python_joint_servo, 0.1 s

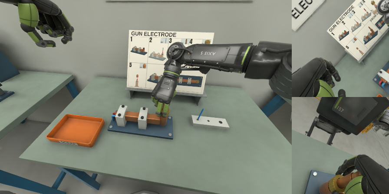R joints 114 12 -115 73 -26 91 71, 415 -18 969, 0 0 -100, -94 35 0, 30, tips 15 25 124, 24 70 125, 5 70 124, -10 40 59, -21 40 54. L joints 135 64 -80 101 104 -101 28, 388 300 1213, 0 0 -100, -97 25 0, 9, tips 17 -30 106, 18 -64 108, 7 -44 74, -10 -40 66, -21 -39 60. Torso joints 332. Base. Head 9 41. Camera 106 14 1309, 74 11 -66, 15 -99 0
right.servo_j([1.986, 0.204, -2.003, 1.278, -0.455, 1.586, 1.240])
right.gripper.move(0.030)
right.move_thumb(0.015, 0.025, 0.124)
right.move_index(0.024, 0.070, 0.125)
right.move_middle(0.005, 0.070, 0.124)
right.move_ring(-0.010, 0.040, 0.059)
right.move_little(-0.021, 0.040, 0.054)
left.servo_j([2.351, 1.114, -1.399, 1.756, 1.810, -1.764, 0.488])
left.gripper.move(0.009)
left.move_thumb(0.017, -0.030, 0.106)
left.move_index(0.018, -0.064, 0.108)
left.move_middle(0.007, -0.044, 0.074)
left.move_ring(-0.010, -0.040, 0.066)
left.move_little(-0.021, -0.039, 0.060)
torso.move(0.332)
base.move(0.000, 0.000, 0.000)
head.move(0.151, 0.721)

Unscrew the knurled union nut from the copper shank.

right.servo_j([1.984, 0.191, -1.997, 1.272, -0.469, 1.606, 1.208])
right.gripper.move(0.016)
right.move_thumb(0.017, 0.047, 0.117)
right.move_index(0.022, 0.059, 0.123)
right.move_middle(0.006, 0.060, 0.121)
right.move_ring(-0.010, 0.040, 0.058)
right.move_little(-0.021, 0.041, 0.052)
left.move_thumb(0.017, -0.029, 0.106)
left.move_middle(0.006, -0.044, 0.074)
left.move_little(-0.020, -0.039, 0.060)
head.move(0.148, 0.719)
